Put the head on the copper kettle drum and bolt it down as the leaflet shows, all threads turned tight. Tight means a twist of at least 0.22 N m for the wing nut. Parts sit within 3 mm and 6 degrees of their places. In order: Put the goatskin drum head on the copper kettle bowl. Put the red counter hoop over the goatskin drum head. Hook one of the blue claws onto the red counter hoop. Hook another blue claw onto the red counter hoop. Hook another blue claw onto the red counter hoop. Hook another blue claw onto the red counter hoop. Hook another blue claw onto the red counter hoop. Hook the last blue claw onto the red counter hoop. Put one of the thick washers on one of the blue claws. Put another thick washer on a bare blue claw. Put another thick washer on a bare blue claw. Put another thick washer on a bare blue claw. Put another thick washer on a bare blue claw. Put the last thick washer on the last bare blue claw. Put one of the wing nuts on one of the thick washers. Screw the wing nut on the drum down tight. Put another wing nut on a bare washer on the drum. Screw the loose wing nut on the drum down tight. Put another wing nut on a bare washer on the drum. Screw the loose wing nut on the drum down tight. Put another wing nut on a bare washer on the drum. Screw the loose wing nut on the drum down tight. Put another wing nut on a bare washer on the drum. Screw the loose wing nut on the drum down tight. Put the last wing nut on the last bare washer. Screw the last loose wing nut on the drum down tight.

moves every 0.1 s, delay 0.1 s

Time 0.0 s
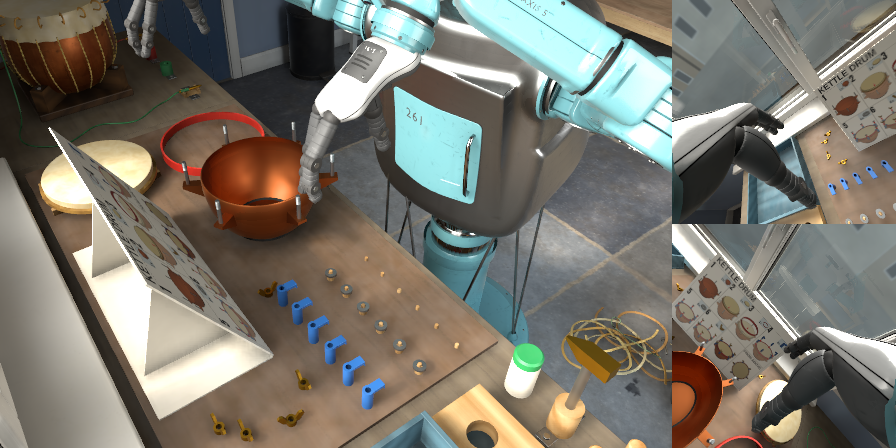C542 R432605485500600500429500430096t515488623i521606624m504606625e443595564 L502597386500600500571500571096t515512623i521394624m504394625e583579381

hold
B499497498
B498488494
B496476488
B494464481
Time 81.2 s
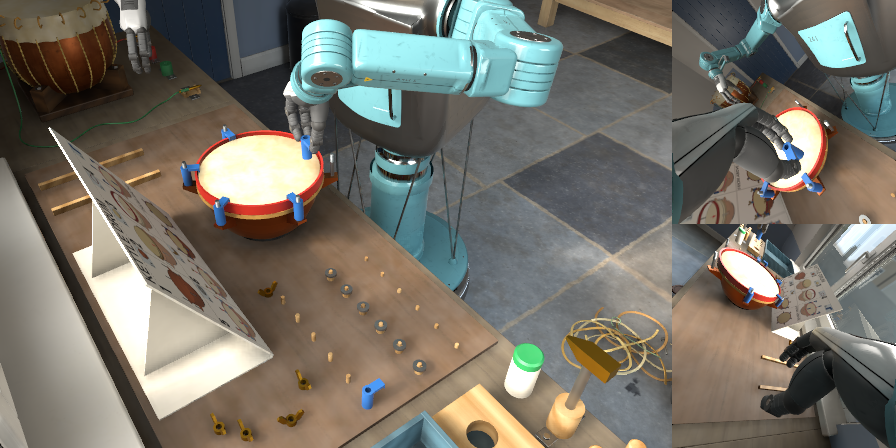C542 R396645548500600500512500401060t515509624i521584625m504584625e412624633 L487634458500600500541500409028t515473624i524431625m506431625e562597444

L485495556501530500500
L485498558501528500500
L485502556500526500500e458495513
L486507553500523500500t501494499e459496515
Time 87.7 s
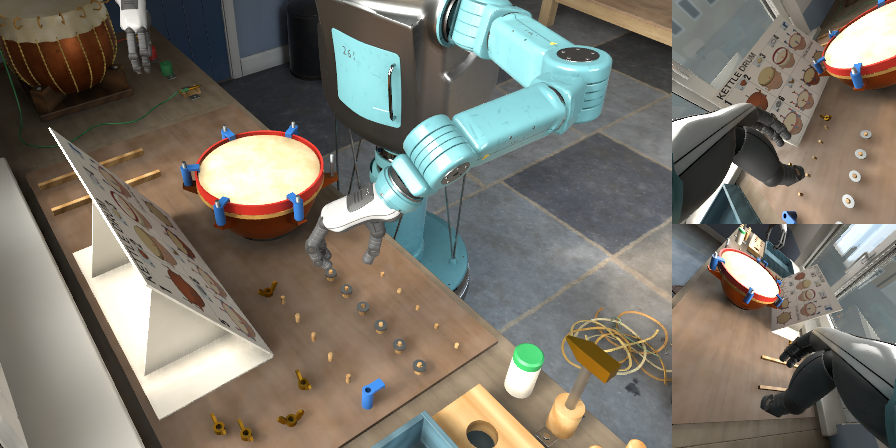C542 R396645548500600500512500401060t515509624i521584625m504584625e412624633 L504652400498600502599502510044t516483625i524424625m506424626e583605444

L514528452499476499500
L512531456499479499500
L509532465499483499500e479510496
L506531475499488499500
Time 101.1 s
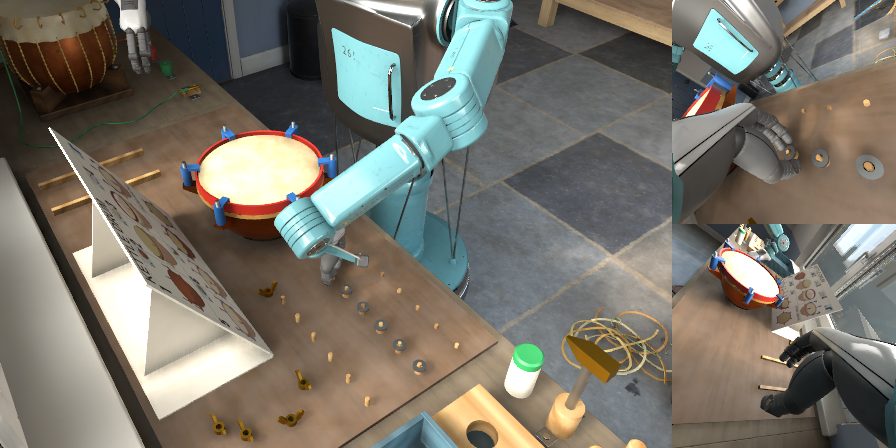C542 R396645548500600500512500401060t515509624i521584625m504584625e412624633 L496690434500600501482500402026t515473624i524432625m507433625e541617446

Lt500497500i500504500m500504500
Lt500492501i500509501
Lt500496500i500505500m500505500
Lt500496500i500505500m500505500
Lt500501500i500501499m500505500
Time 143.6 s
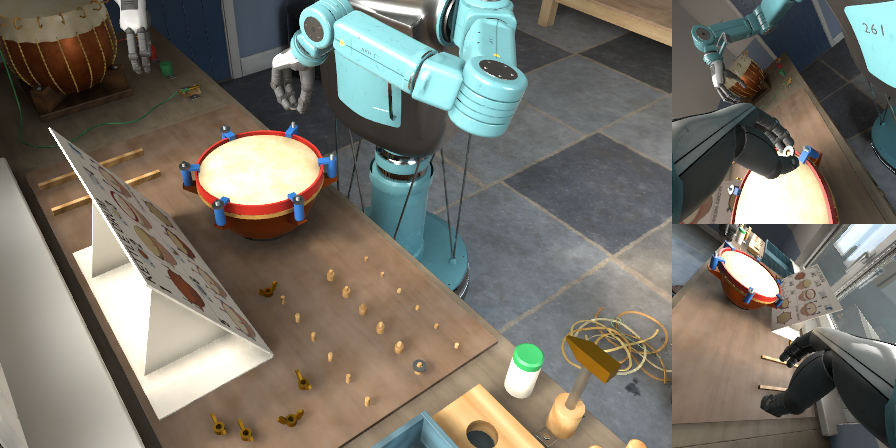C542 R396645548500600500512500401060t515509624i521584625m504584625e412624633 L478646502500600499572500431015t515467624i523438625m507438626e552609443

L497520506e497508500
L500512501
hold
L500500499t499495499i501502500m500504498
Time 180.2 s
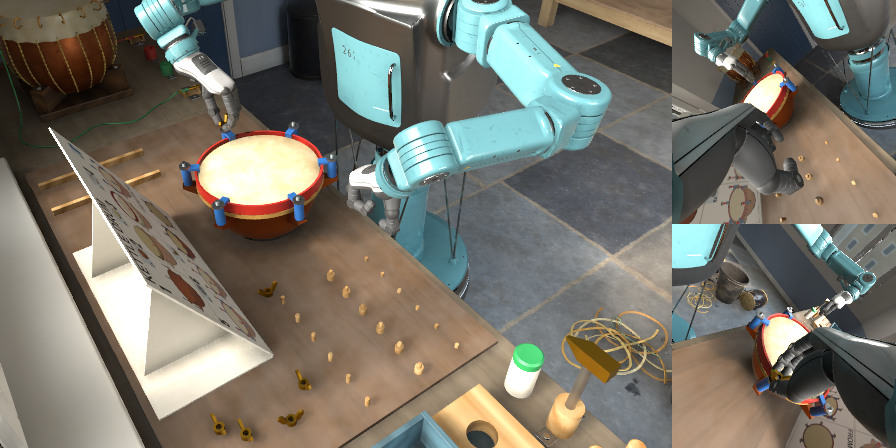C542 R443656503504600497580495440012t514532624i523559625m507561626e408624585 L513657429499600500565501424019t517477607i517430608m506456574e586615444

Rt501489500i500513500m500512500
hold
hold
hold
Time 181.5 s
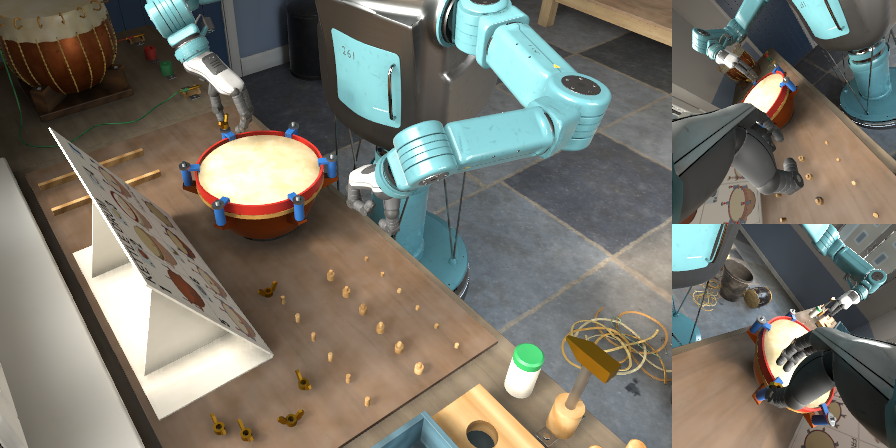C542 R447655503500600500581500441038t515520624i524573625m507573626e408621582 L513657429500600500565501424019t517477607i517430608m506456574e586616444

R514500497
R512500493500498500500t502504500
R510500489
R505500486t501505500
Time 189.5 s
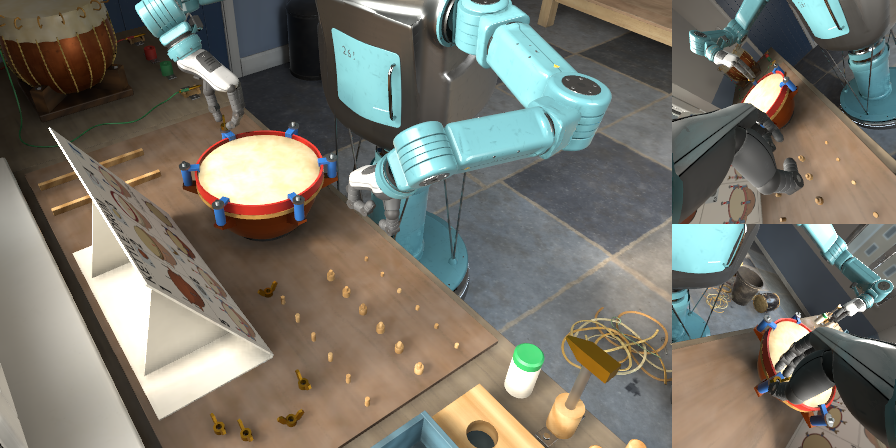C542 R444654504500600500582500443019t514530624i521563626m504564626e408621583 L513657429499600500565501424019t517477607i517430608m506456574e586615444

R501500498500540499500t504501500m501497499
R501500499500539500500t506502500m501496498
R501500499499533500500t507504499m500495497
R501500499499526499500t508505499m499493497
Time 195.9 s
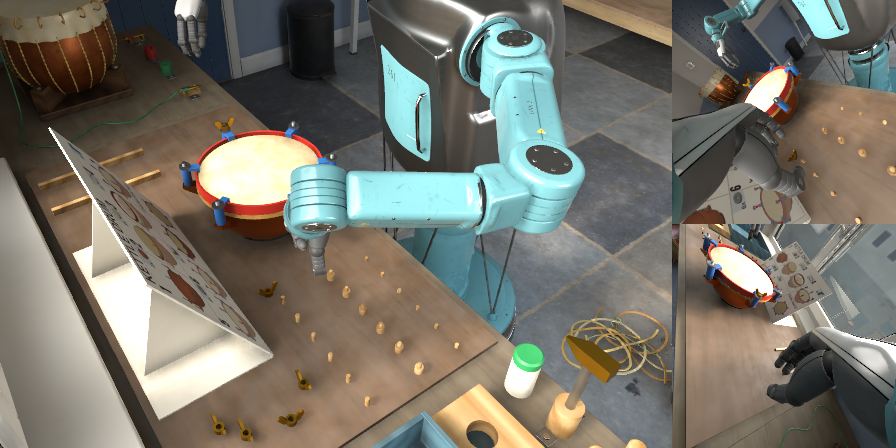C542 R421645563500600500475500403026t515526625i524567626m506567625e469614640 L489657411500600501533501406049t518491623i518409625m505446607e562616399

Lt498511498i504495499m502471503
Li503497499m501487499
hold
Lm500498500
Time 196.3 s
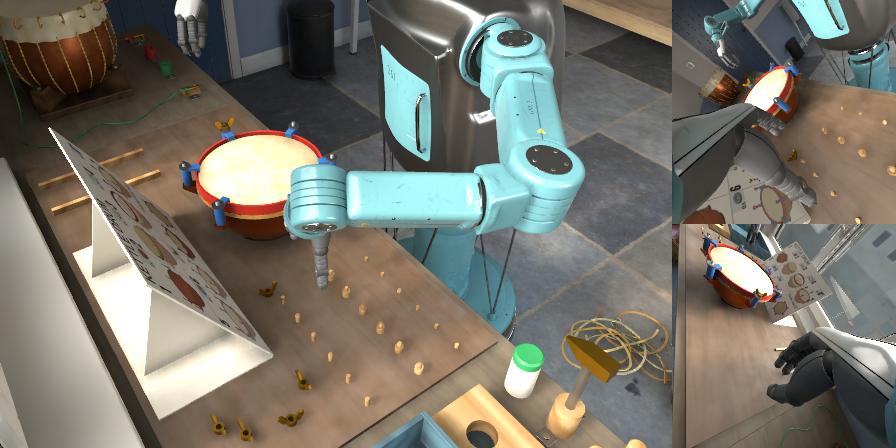C542 R421645563500600500475500403026t515526625i524567626m506567625e470614640 L489657411500600501533501406096t516511623i524395625m507396625e562616399

hold
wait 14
L500493508t500492501i500507501m500504500
L500485518t500486501i500513501m500510500
L499482532t500484501i500514501m500512500
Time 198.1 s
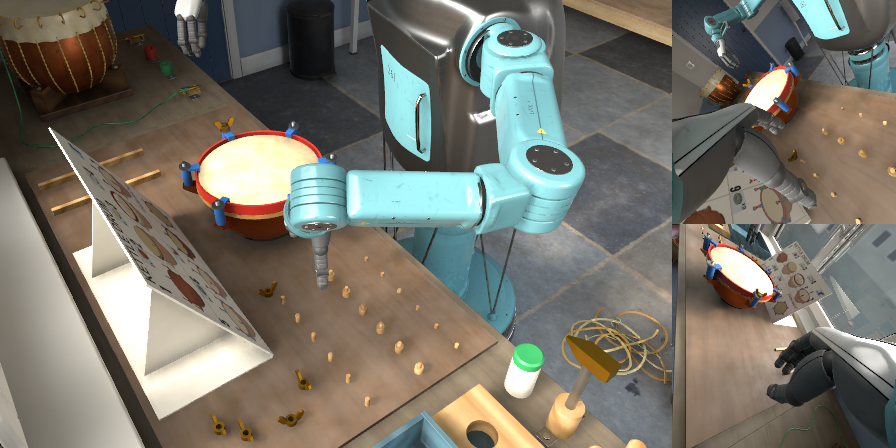C542 R421645563500600500475500403026t515526625i524567626m506567625e469614640 L489656412500600501533501406096t515511623i524396625m507394625e562615399

L498484544t500487500i500512500m500512500
L497487552t500494500i500505500m500512500
L498491554500500500500t500494500i500504500m500510500
L499497549i500504500m500505500e492496501
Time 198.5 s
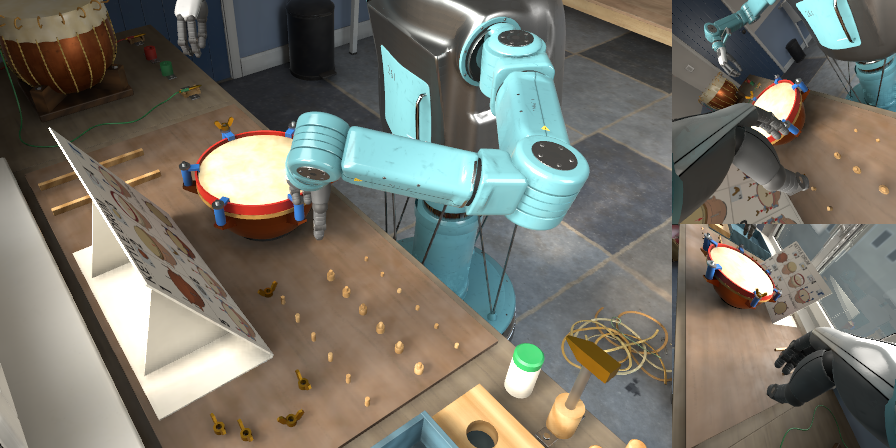C542 R421645563500600500475500403026t515526625i524567626m506567625e469614640 L489649429500600500533500406069t515494624i524412625m506409625e562614399

L499503539t500496500i500501500m500499500
L499510524t500492500i500503500m500501500
L499515511t499500500i500501500
L499511503t500502500
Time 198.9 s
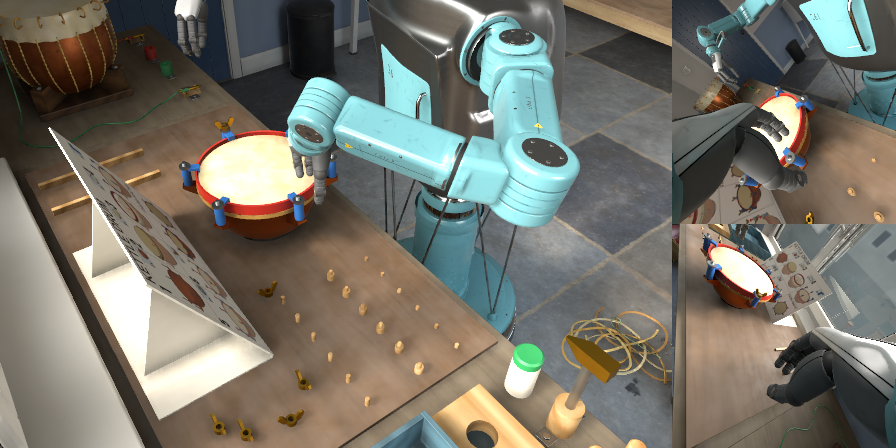C542 R421645563500600500475500403026t515526625i524567626m506567625e470613640 L488650445500600499533500406060t515489624i524414626m506413625e560613399

hold
Lt500502500
hold
hold
L500507499
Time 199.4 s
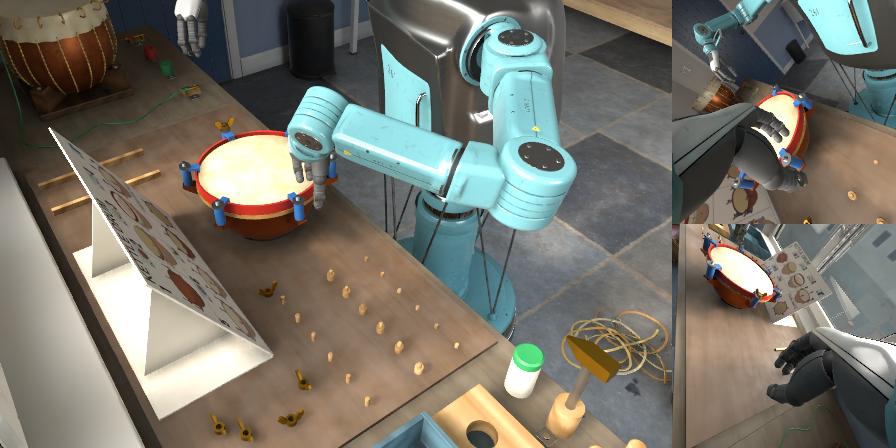C542 R421645563500600500475500403026t515526625i524567626m506567625e470613640 L488653446500600500533500406060t515491624i524415626m506415625e559615399

L499514498
L499514498
L499510499
L499506499
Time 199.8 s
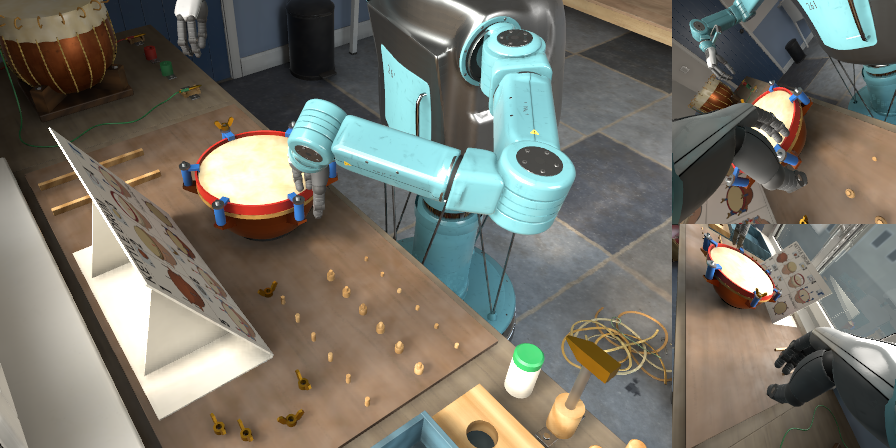C542 R421645563500600500475500403026t515526625i524567626m506567625e470613640 L488658446500600500533500406060t515491624i524415626m506415625e560616399

L498503499
L497501499
hold
hold
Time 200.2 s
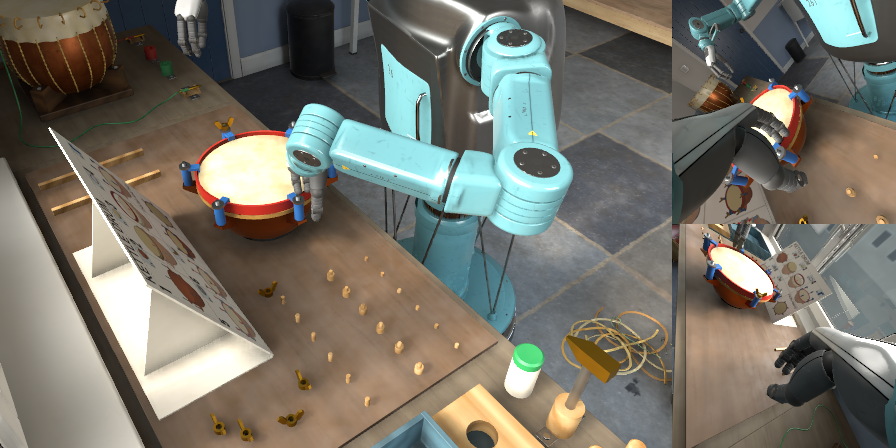C542 R421645563500600500475500403026t515526625i524567626m506567625e470613640 L487659445500600500533500406060t515491624i524415626m507416625e559617400

L499501500
hold
hold
hold
L501496500t500494500i500505500m500506500
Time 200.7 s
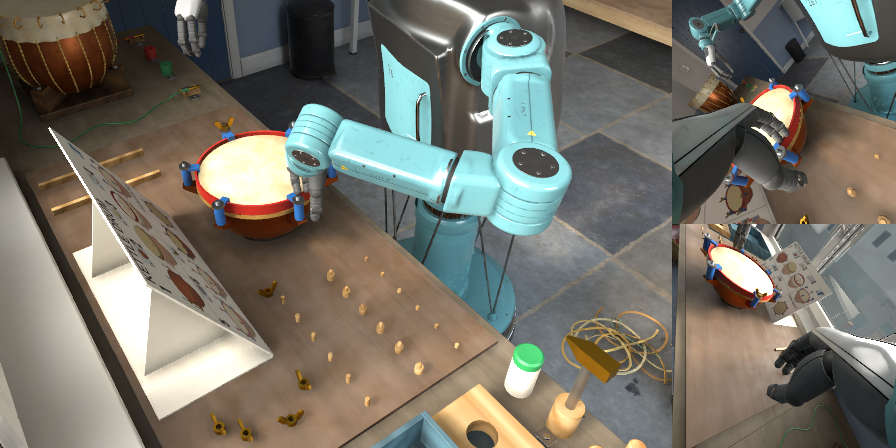C542 R421645563500600500475500403026t515526625i524567626m506567625e470613640 L487659445500600500533500406060t515491624i524415626m507416625e559617400

L501490500t500489500i500511500m500511500
L501482501t500488500i500512500m500512500
L500477499500498499500t500489500i500512500m500511500
L498472490500491499500t500496500i500506500m500505500
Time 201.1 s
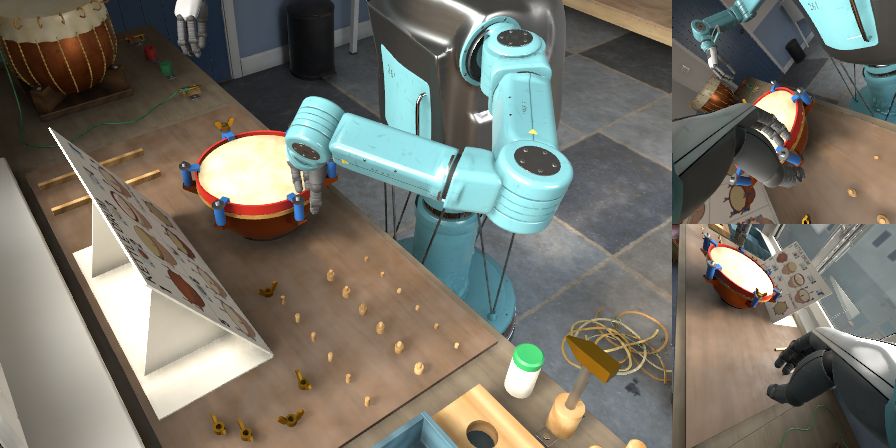C542 R421645563500600500475500403026t515526625i524567626m506567625e470613640 L487655445500600500533500406042t515482624i524425626m507425625e559616400

L496473478500484500500t500498500i500504500m500504500e510487499
L495486465500477500500t500497500e519491498
L494502457500473500500t500497499i500503499m500502499e523498498
L494513456500470500500t500499500i500501500m500501500e523503499
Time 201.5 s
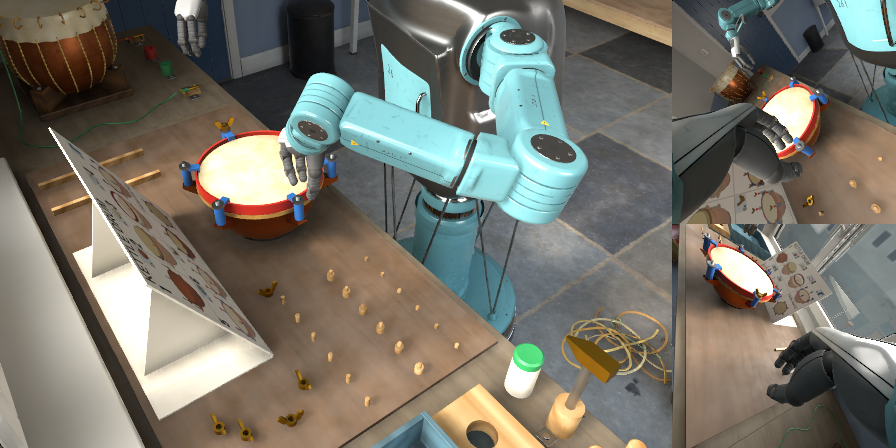C542 R421645563500600500475500403026t515526625i524567626m506567625e470613640 L486645437500600500553500415031t515477624i524431626m507432625e563611399

L495517458500469500500t500498500i500502500m500501500e522503500
L496519462499469500500t500495499i500503499m500503499
L497521464499469500500t500499500i500499500m500499500
L497521465500469501500m500499500
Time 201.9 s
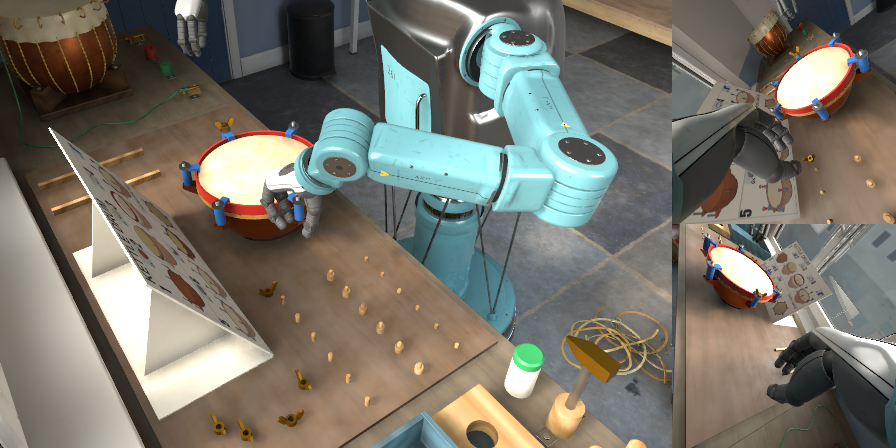C542 R421645563500600500475500403026t515526625i524567626m506567625e470614640 L483652419501600500584499446025t515474624i524434625m507433625e572613399

L499522465500468501500
L499522465499468500500
L500522465499469500500
L501523464500469500500
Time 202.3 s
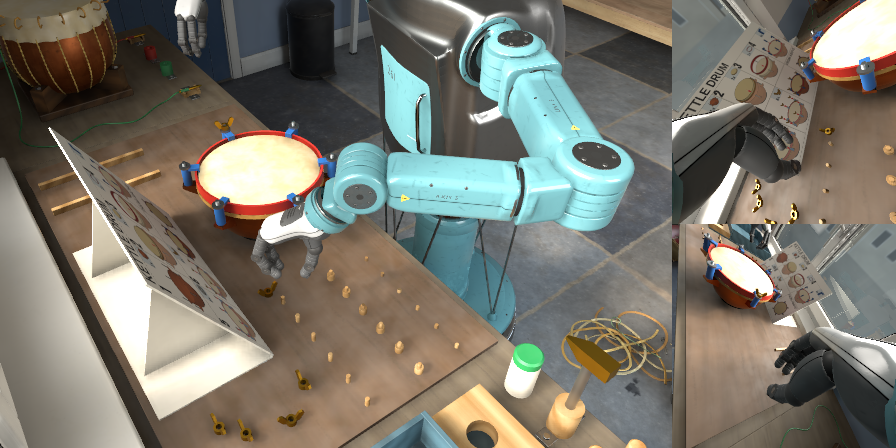C542 R421645563500600500475500403026t515526625i524567626m506567625e469614640 L482661404500600500599500490027t515474624i524432625m507432625e577614399

L503524463500469500500
L505525463499471500500
L507526465499474500500
L508526471500478500500
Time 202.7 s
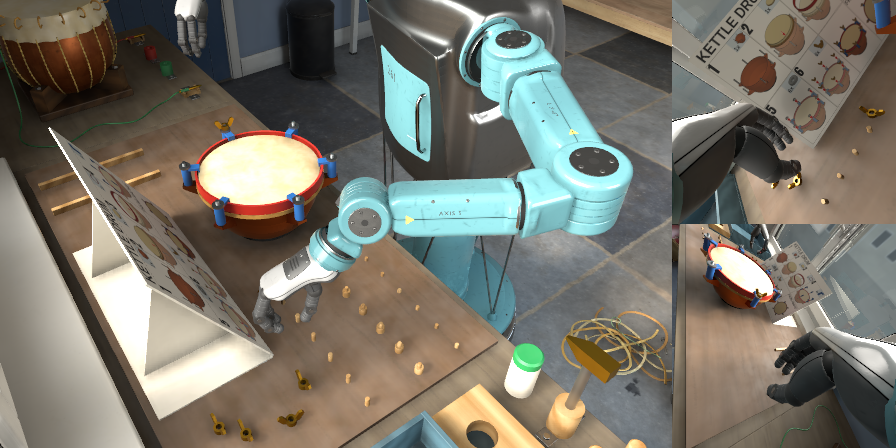C542 R421645563500600500475500403026t515526625i524567626m506567625e469614640 L483671389500600500594499533027t515474624i524432625m507432625e578617399

L508524479500483500500
L506522488499489500500
L504518495499494500500e499501500
L502510499
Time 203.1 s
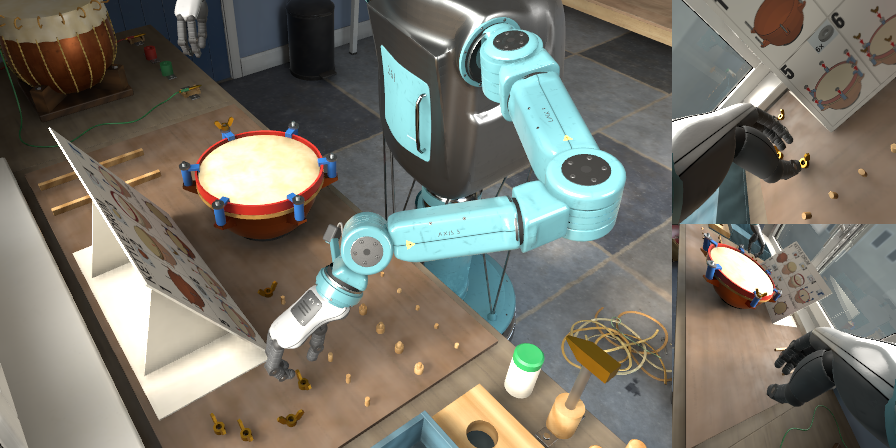C542 R421645563500600500475500403026t515526625i524567626m506567625e469614640 L486681379500600500583499556027t515474624i524432625m507432625e577619399

L500503500
L500501500500500500500
L500500500
hold
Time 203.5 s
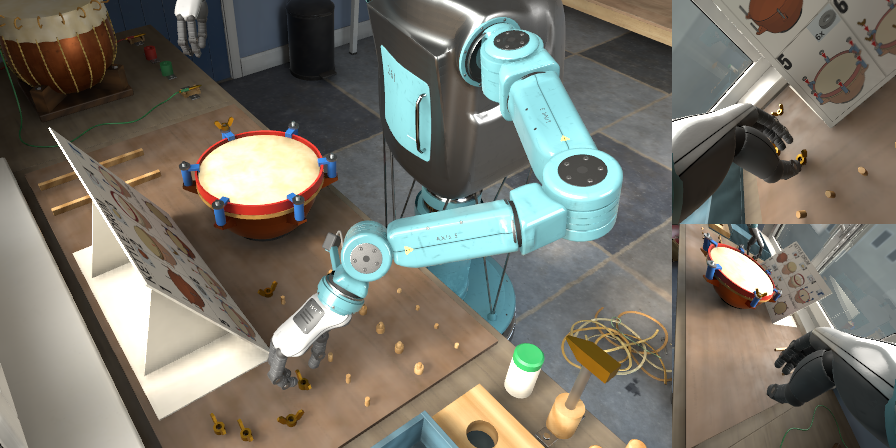C542 R421645563500600500475500403026t515526625i524567626m506567625e469614640 L486684379500600500581500558027t515474624i524432625m507432625e577619399

L500504500
L500511500
L501515500
L501515500
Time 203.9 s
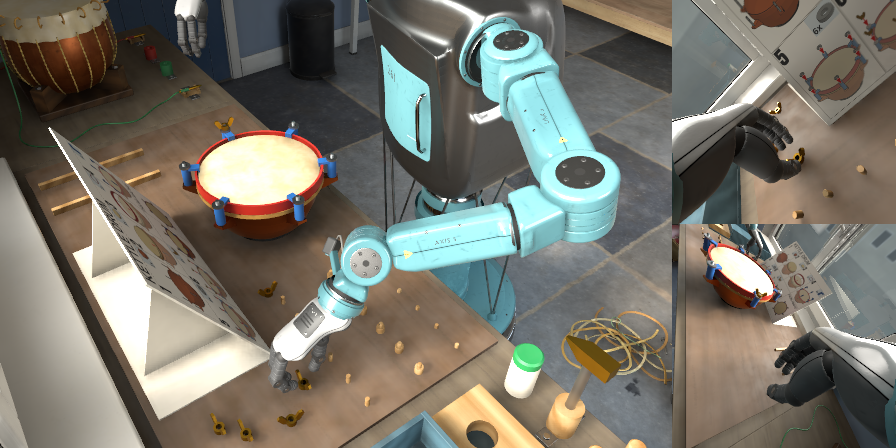C542 R421645563500600500475500403026t515526625i524567626m506567625e469614640 L486687379500600500581500558027t515474624i524432625m507432625e576620399

L501513500
L500509500
L500505500
hold
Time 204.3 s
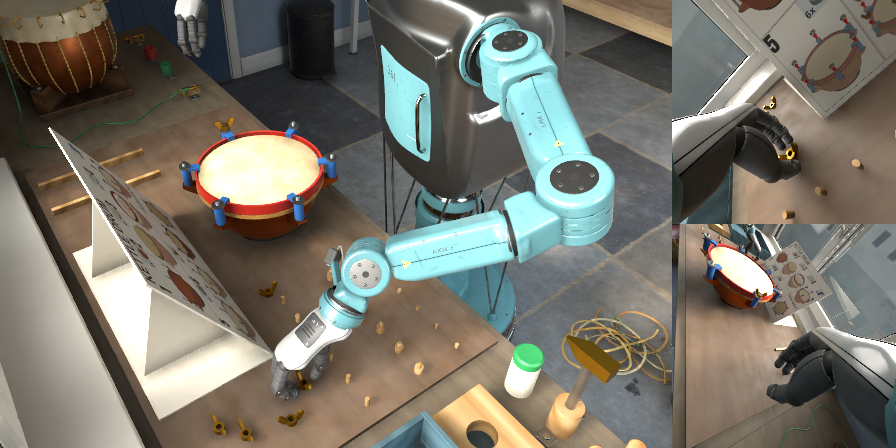C542 R421645563500600500475500403026t515526625i524567626m506567625e469614640 L486692379500600500581500558027t515474624i524432625m507432625e575621399

L500501500
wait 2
Lt500496500i500505500m500504500
hold
Lt500496500i500505500m500504500
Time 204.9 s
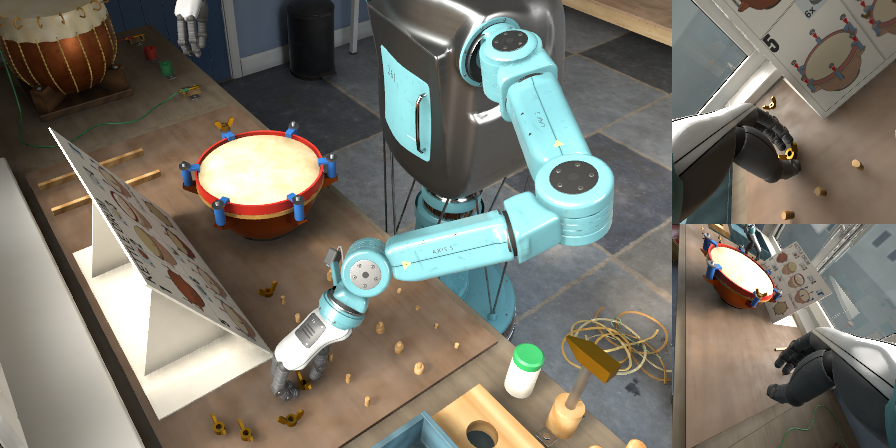C542 R421645563500600500475500403026t515526625i524567626m506567625e469614640 L486692378500600500581500558024t515473624i524434626m507434625e575621399

Lt500496500i500506500m500504500
Lt500496500i500505500m500504500
Lt500496500i500506500m500504500
Lt500496500i500506499m500504500
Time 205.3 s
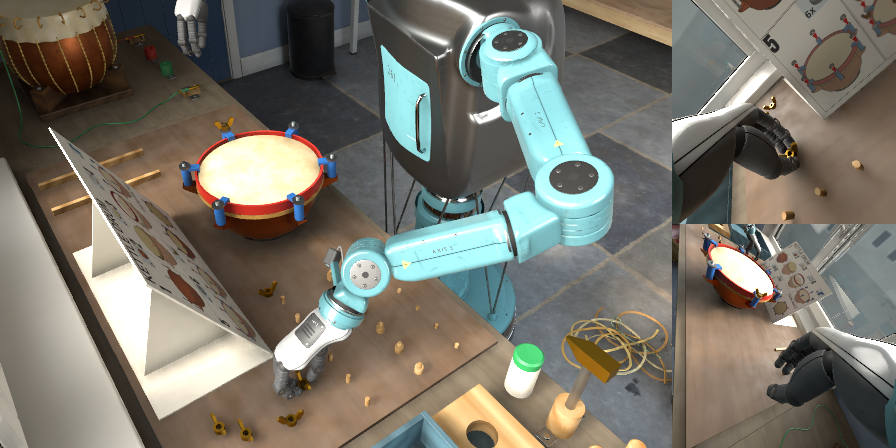C542 R421645563500600500475500403026t515526625i524567626m506567625e469614640 L486692378500600500581500558014t515468624i524439626m507439625e575621399

Lt500496500m500504500
Lt500499500i499502500m499500500
Lt500495498i499502499m500501499
Lt501493497i499504498m500503498
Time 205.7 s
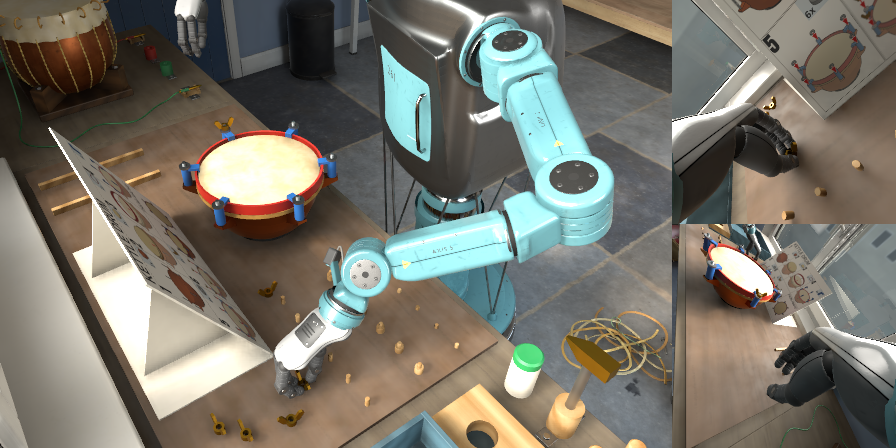C542 R421645563500600500475500403026t515526625i524567626m506567625e469614640 L486691379500600500581500558010t515466625i524442626m506441625e575621399

hold
Lt501493498i499505499m500504499
Lt500494499i499504499
Lt500495499m500503499
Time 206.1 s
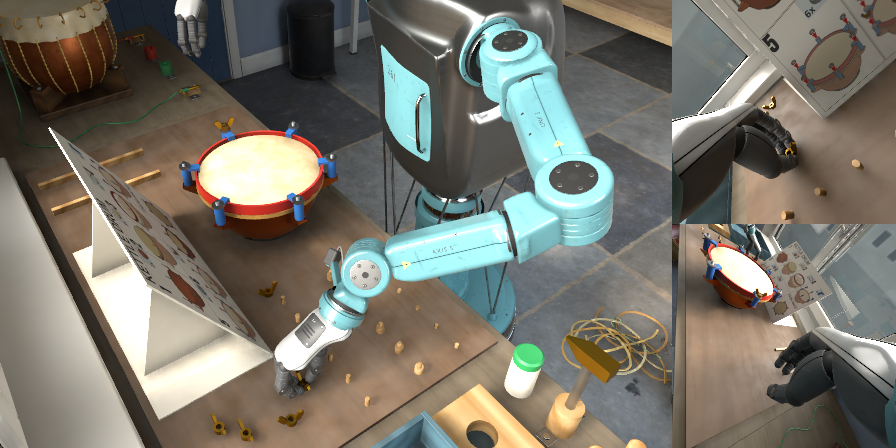C542 R421645563500600500475500403026t515526625i524567626m506567625e469614640 L486692379500600500581500558009t515466624i524443625m507441625e575621399

Lt501494499
Lt501493498
Lt501492498m499503499
hold
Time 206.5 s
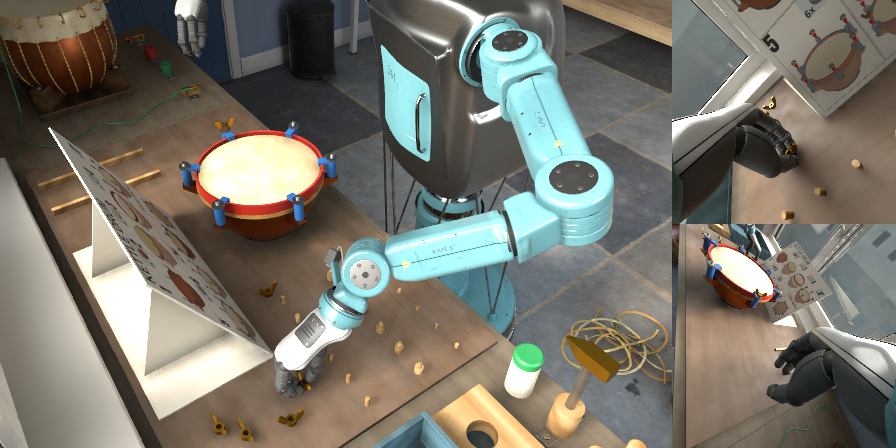C542 R421645563500600500475500403026t515526625i524567626m506567625e469614640 L486692379500600500581500558009t515466624i524443625m507441625e575621399

hold
Lm500504498
hold
L500495500
L500485500500499500500
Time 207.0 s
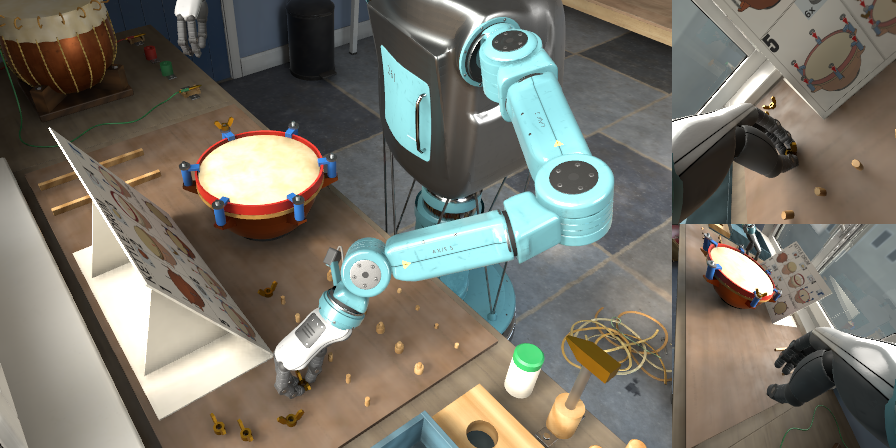C542 R421645563500600500475500403026t515526625i524567626m506567625e469614640 L486692379500600500581500558008t515466624i524443625m506442625e575621399

L499471503t500494498i499503499m500503499
L499459508500499500500t500495498m500502499
L499453519500498500500
L497452532500497500500
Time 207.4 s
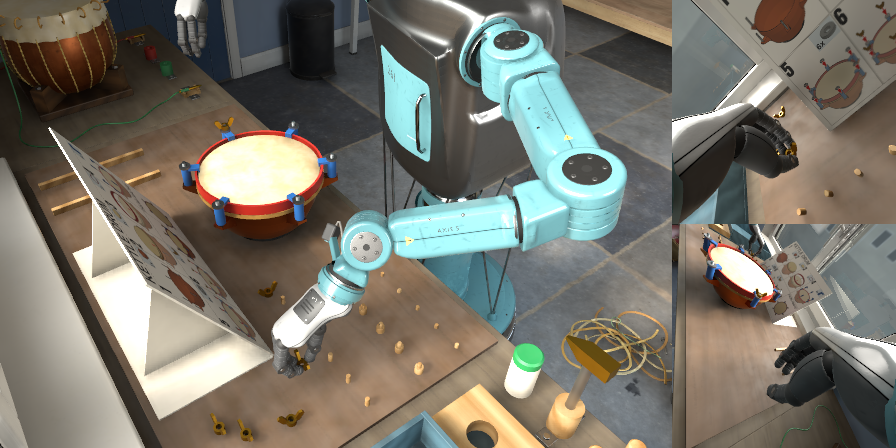C542 R421645563500600500475500403026t515526625i524567626m506567625e469614640 L486678381500600500581500559009t515466624i524443625m506441625e578619399

L496456543500497500500
L495462551500497500500t501493499m500503499e489490499
L495468556501496500500e483490498
L495472559501496500500t501492498
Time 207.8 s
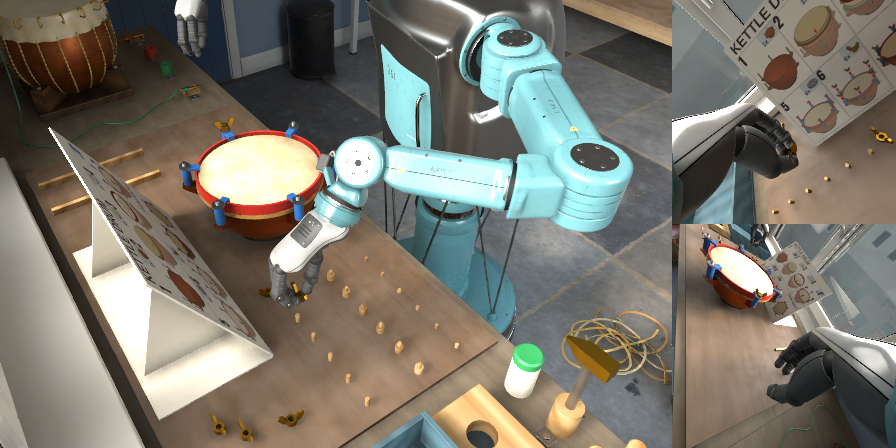C542 R421645563500600500475500403026t515526625i524567626m506567625e470613640 L485661400500600500578500563009t515466624i524443625m506441625e577615399

L495476560500496499500m500504498
L495476561500496499500
L495479560501497499500i499504499
L495483556501497500500e453487507
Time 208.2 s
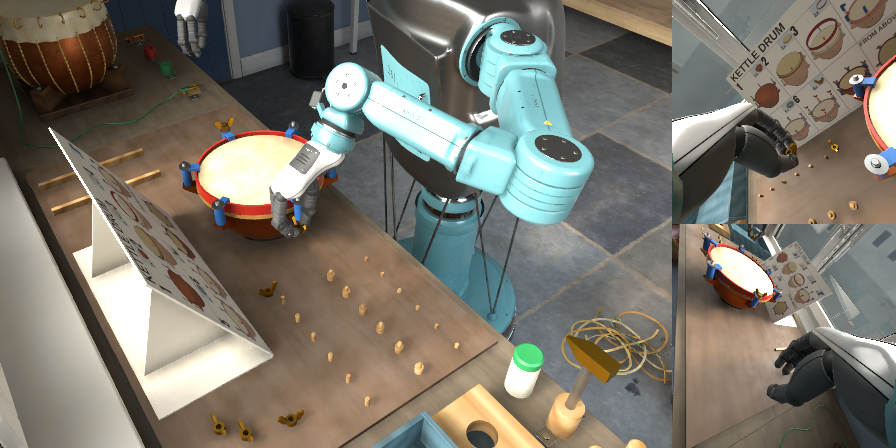C542 R421645563500600500475500403026t515526625i524567626m506567625e469614640 L484650425500600500574500568009t515466624i524443625m507441625e564612399

L496491549
L496500541500498500500
L497509529
L499516515
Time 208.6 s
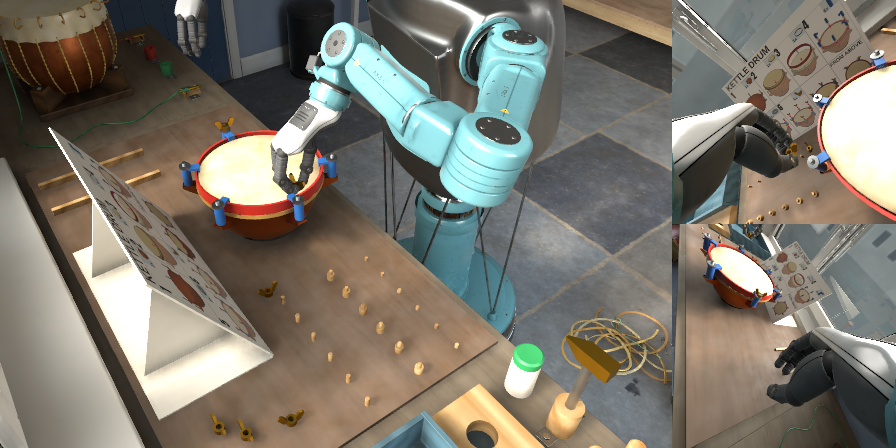C542 R421645563500600500475500403026t515526625i524567626m506567625e469614640 L482648445499600500571501570009t515466624i524443626m507441625e545608403

L500515505t500494498i500503499m500503499
Lt500495498
Li500502499
Lt500495499
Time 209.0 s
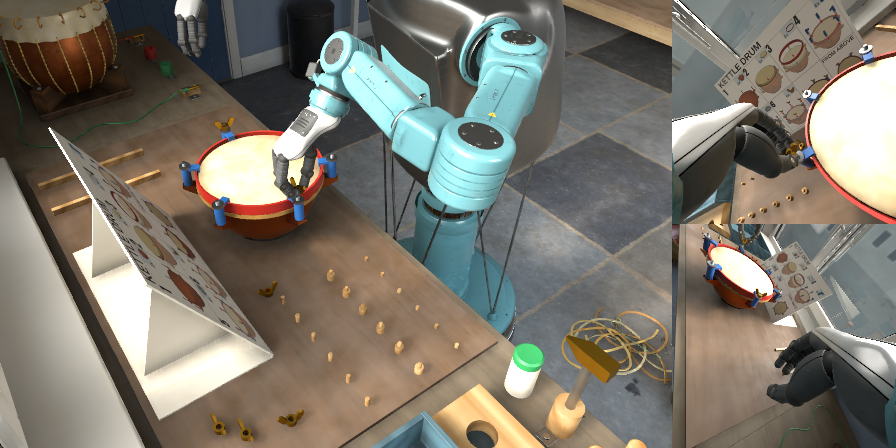C542 R421645563500600500475500403026t515526625i524567626m506567625e469614640 L482652447500600500571500570009t515466624i524443625m507441625e541610404

hold
hold
L500502500
L500505500499500500500
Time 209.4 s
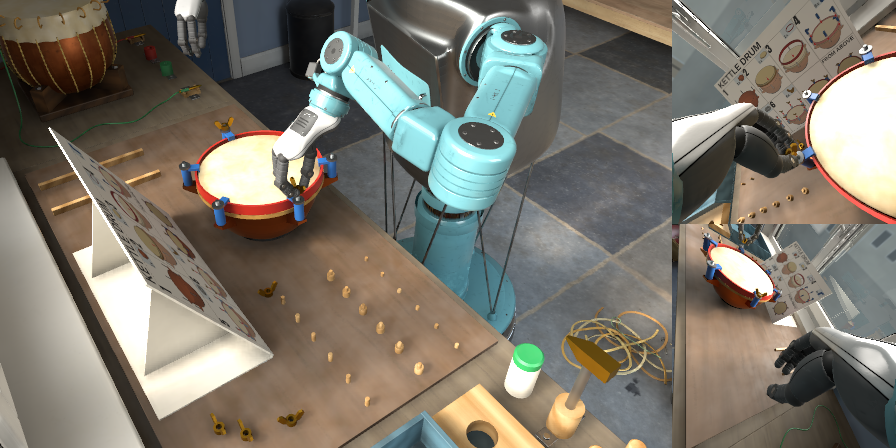C542 R421645563500600500475500403026t515526625i524567626m506567625e469614640 L482652447500600500571500570009t515466624i524443625m507441625e541610404

L500505500
L500503500
L500503500
L500504500
